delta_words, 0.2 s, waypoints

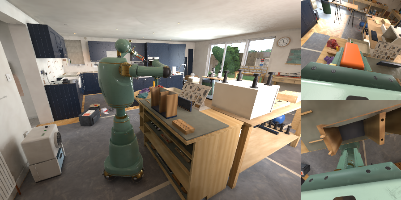R 63 272 1320, 2 100 0, 43 -1 -90, 19. L -144 -7 1893, 78 48 40, 44 2 -90, 42. Base. Camera 1431, 0 32 95, 100 1 0

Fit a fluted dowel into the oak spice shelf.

R right 31 down 1 near 58 tipaway 0 L left 1 tipaway 0 close 10 B500500500
